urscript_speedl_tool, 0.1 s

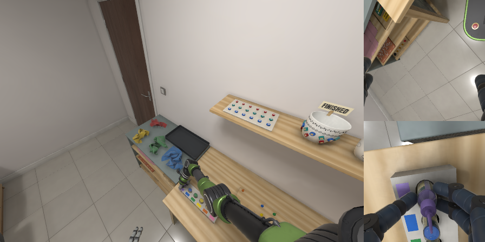R 22 1008 403, 3 100 4, 71 -5 71, 19, tips 0 -17 145, 12 19 147, -12 19 146. L -216 833 42, 3 88 48, -4 48 -88, 126, tips 0 75 145, 12 -74 147, -12 -74 147. Base. Camera 1845, 0 65 76, 100 0 0

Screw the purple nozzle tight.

speedl(in_tool([-0.001, 0.000, 0.003, -0.04, 0.10, -0.43]), a=5) # right
rq_move(253) # right
set_thumb([0.000, 0.036, -0.018]) # right
set_index([0.000, -0.021, -0.012]) # right
set_middle([0.000, -0.027, -0.012]) # right
speedl(in_tool([0.000, 0.000, 0.000, 0.00, 0.00, 0.00]), a=5) # left
rq_move(0) # left
set_thumb([0.000, 0.000, 0.000]) # left
set_index([0.000, 0.000, 0.000]) # left
set_middle([0.000, 0.000, 0.000]) # left
set_base([0.000, 0.000, 0.00])
